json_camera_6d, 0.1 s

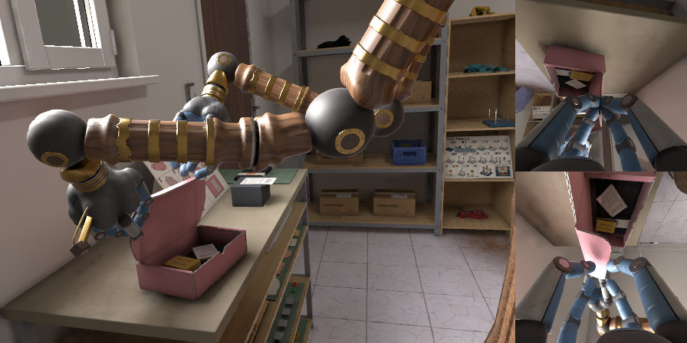R -161 -11 916, -26 90 -34, 43 -21 -88, 36, tips 0 -28 179, 28 -1 179, 0 28 179, -28 0 179. L -256 111 794, 9 56 82, -76 58 -31, 4, tips 0 10 178, 11 -2 179, 0 -13 178, -12 0 178. Base. Camera 454, -8 -96 -25
{"right": {"position": [-0.161, -0.011, 0.916], "rotation": [0.863, 0.376, 0.339, 0.435, -0.209, -0.876], "gripper": 0.036, "thumb": [0.000, -0.028, 0.179], "index": [0.028, -0.001, 0.179], "middle": [0.000, 0.028, 0.179], "ring": [-0.028, 0.000, 0.179]}, "left": {"position": [-0.256, 0.111, 0.794], "rotation": [0.645, 0.596, -0.478, -0.758, 0.576, -0.306], "gripper": 0.004, "thumb": [0.000, 0.010, 0.178], "index": [0.011, -0.002, 0.179], "middle": [0.000, -0.013, 0.178], "ring": [-0.012, 0.000, 0.178]}, "base": [0.000, 0.000, 0.000]}

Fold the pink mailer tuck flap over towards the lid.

{"right": {"position": [-0.151, -0.001, 0.913], "rotation": [0.861, 0.383, 0.335, 0.433, -0.205, -0.878], "gripper": 0.036, "thumb": [0.000, -0.028, 0.179], "index": [0.032, -0.002, 0.181], "middle": [0.000, 0.028, 0.179], "ring": [-0.028, 0.000, 0.179]}, "left": {"position": [-0.255, 0.110, 0.793], "rotation": [0.646, 0.596, -0.477, -0.757, 0.577, -0.306], "gripper": 0.000, "thumb": [-0.003, -0.006, 0.168], "index": [-0.011, 0.006, 0.164], "middle": [-0.006, 0.001, 0.169], "ring": [0.003, -0.003, 0.170]}, "base": [0.000, 0.000, 0.000]}
